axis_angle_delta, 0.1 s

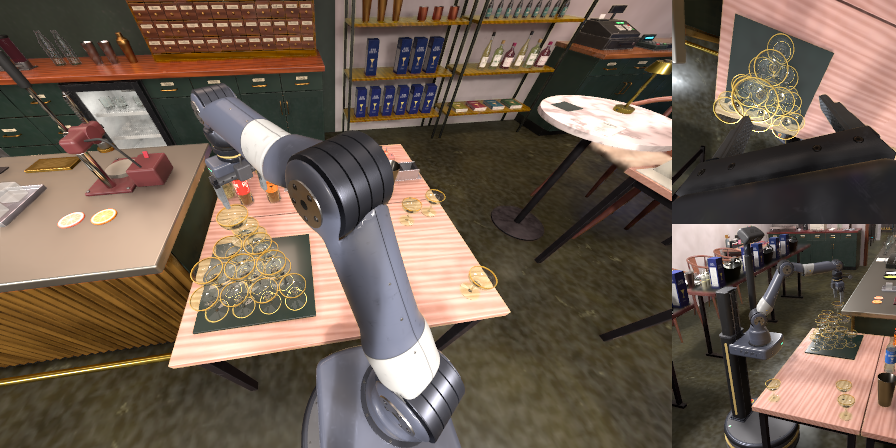R 510 324 378, 6 5 -100, 60 -80 -1, 98. Base. Head -7 48. Camera 19 145 777, 66 -8 -74, -12 -99 0

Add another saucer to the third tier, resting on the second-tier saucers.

position: 1.6 -5.1 0.1; rotation: -0.06 -0.22 -0.97 2.1
base: 0.0 0.0 0.0
